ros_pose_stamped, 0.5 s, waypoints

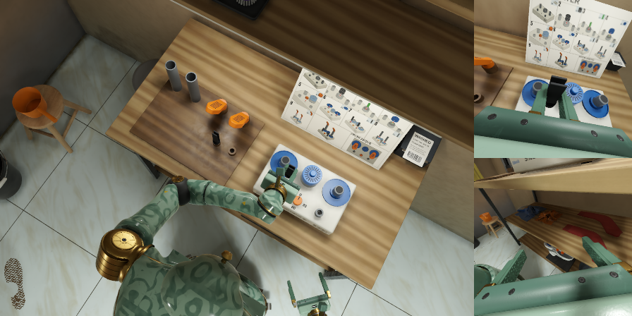R 287 -258 702, 68 63 -38, 70 -71 5, 110. L 542 -18 993, 82 -1 -57, -1 -100 0, 21. Base. Camera 144 -47 2266, 26 15 -95, 51 -86 0
right_pose: {position: {x: 0.2870, y: -0.2582, z: 0.7016}, orientation: {x: -0.763, y: -0.326, z: -0.525, w: 0.192}}
right_gripper: {position: 0.1100}
left_pose: {position: {x: 0.5418, y: -0.0179, z: 0.9933}, orientation: {x: 0.886, y: -0.005, z: 0.464, w: 0.004}}
left_gripper: {position: 0.0214}
base: {forward: 0.0000, left: 0.0000, turn_left: 0.000}

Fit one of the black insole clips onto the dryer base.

right_pose: {position: {x: 0.2868, y: -0.2581, z: 0.7018}, orientation: {x: -0.762, y: -0.326, z: -0.525, w: 0.192}}
left_pose: {position: {x: 0.5087, y: -0.1501, z: 0.9725}, orientation: {x: 0.885, y: 0.001, z: 0.466, w: 0.002}}
left_gripper: {position: 0.0003}
base: {forward: 0.0000, left: -0.0001, turn_left: 0.000}
